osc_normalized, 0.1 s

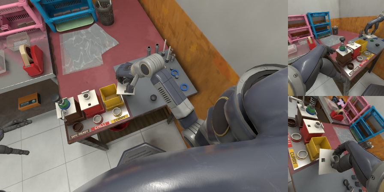R 456 -71 175, 6 3 -100, 78 62 7, 21, tips 15 27 124, 23 62 125, 5 63 125, -10 43 56, -22 42 51. L 350 374 192, 4 -61 -79, -92 28 -26, 96, tips 15 12 123, 21 -106 124, 4 -106 125, -13 -107 122, -28 -104 102. Base. Head -22 64. Camera 90 -22 763, 41 -16 -90, -37 -93 0

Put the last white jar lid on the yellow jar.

[0.028, 0.112, 0.011, 0.003, -0.009, 0.112, 0.87, 0.000, 0.000, 0.000, 0.000, 0.000, 0.000, 0.000, 0.000, 0.000, 0.000, 0.000, 0.000, 0.000, 0.000, 0.000, 0.000, 0.000, 0.000, 0.000, 0.000, 0.000, -1.00, 0.000, 0.000, 0.000, 0.000, 0.000, 0.000, 0.000, 0.000, 0.000, 0.000, 0.000, 0.000, 0.000, 0.000, 0.000, 0.000, 0.000, 0.000, 0.000, 0.000]
